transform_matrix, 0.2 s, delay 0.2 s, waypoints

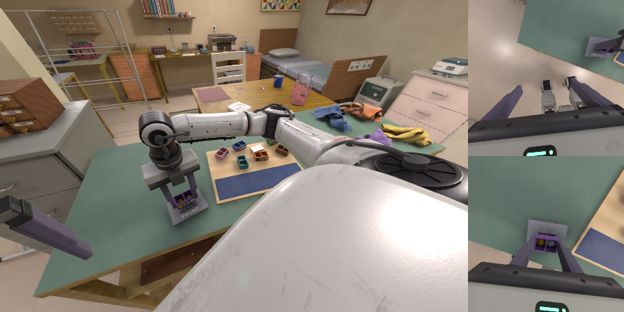R 421 -158 60, 0 0 -100, -27 -96 0, 57. L 350 106 225, 0 0 -100, 0 -100 0, 128. Base. Head -48 43. Camera 125 -62 495, 48 -54 -68, -75 -66 0
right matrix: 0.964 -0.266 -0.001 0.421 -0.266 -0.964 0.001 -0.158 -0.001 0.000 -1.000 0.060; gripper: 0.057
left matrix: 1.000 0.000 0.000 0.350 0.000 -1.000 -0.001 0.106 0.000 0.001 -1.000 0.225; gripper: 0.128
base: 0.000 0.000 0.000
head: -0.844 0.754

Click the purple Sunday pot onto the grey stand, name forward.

right matrix: 0.964 -0.266 -0.001 0.424 -0.266 -0.964 0.000 -0.160 -0.001 0.000 -1.000 0.056; gripper: 0.048
left matrix: 1.000 0.000 0.000 0.350 0.000 -1.000 0.000 0.106 0.000 0.000 -1.000 0.225
head: -0.843 0.754
